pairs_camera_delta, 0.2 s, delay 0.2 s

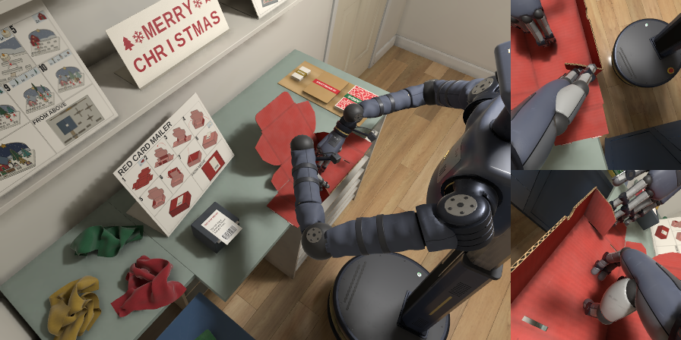R 273 -25 1476, -13 54 83, -63 60 -49, 41, tips 15 24 123, 24 81 125, 6 79 125, -10 40 61, -21 40 56. L 184 103 1281, -6 98 21, -39 17 -91, 29, tips 55 -104 74, 26 -141 99, 4 -153 102, -17 -142 101, -40 -121 88. Base. Camera 2033, 0 -61 -79

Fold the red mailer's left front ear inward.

R: position x=+3 y=+3 z=+12 rotation rx=+0.7 ry=+0.9 rz=-0.4 grip=+9 thumb thumb_x=+0 thumb_y=-9 thumb_z=+1 index index_x=+0 index_y=-1 index_z=+0 middle middle_x=+0 middle_y=+1 middle_z=+0 ring ring_x=+0 ring_y=+0 ring_z=+1 little little_x=+0 little_y=+0 little_z=+1 | L: position x=+34 y=-17 z=+23 rotation rx=-0.8 ry=+2.1 rz=+0.4 grip=+1 thumb thumb_x=+1 thumb_y=+0 thumb_z=+0 index index_x=+1 index_y=-2 index_z=-2 middle middle_x=+0 middle_y=+0 middle_z=+0 ring ring_x=+0 ring_y=-3 ring_z=-4 little little_x=-1 little_y=-2 little_z=-3 | base forward=+0 left=+0 turn_left=+0.0
